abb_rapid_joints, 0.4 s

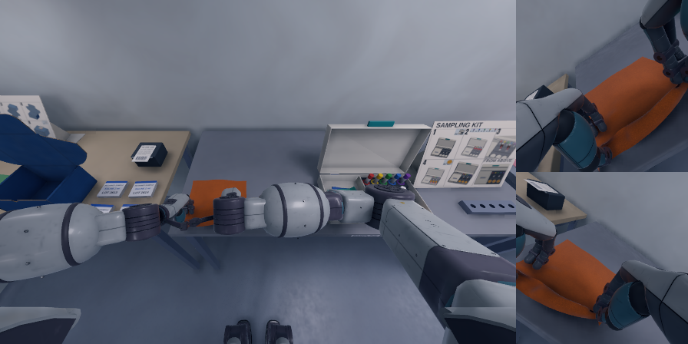R joints 63 23 -89 127 15 -101 89, 445 98 55, 0 0 -100, 100 6 0, 0, tips 21 53 153, 32 62 155, 7 59 154. L joints 61 76 -90 136 13 -61 84, 442 285 20, 0 1 -100, -100 -1 0, 30, tips 22 -34 153, 30 -84 154, 5 -85 154. Torso joints 546. Base. Head 0 50. Camera 135 0 670, 64 0 -77, 0 -100 0
T_ROB_R: MoveAbsJ [63.4,23.3,-88.5,126.9,15.1,-101.3,89.3], vmax, fine, tool0;
T_ROB_R: g_MoveTo 0.0;
T_ROB_R: Set_thumb [20.7,53.4,152.7];
T_ROB_R: Set_index [31.6,62.2,154.9];
T_ROB_R: Set_middle [7.0,59.3,153.6];
T_ROB_L: MoveAbsJ [61.1,76.0,-90.4,135.9,13.2,-61.1,83.7], vmax, fine, tool0;
T_ROB_L: g_MoveTo 30.1;
T_ROB_L: Set_thumb [21.6,-34.0,152.7];
T_ROB_L: Set_index [30.2,-84.2,153.9];
T_ROB_L: Set_middle [5.4,-84.7,154.3];
Set_torso [545.6];
Set_base [0.0,0.0,0.0];
Set_head [0.0,50.0];

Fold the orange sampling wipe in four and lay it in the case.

T_ROB_R: MoveAbsJ [63.4,23.3,-88.5,127.0,15.1,-101.3,89.3], vmax, fine, tool0;
T_ROB_R: Set_thumb [24.9,81.8,140.0];
T_ROB_R: Set_index [28.1,41.2,145.1];
T_ROB_R: Set_middle [7.1,51.9,149.4];
T_ROB_L: MoveAbsJ [61.0,76.0,-90.5,135.8,12.9,-61.1,83.9], vmax, fine, tool0;
T_ROB_L: g_MoveTo 0.0;
T_ROB_L: Set_thumb [24.0,-61.9,144.5];
T_ROB_L: Set_index [29.2,-64.7,149.1];
T_ROB_L: Set_middle [6.4,-73.6,151.4];
Set_base [0.1,0.1,0.0];
Set_head [-0.1,50.0];
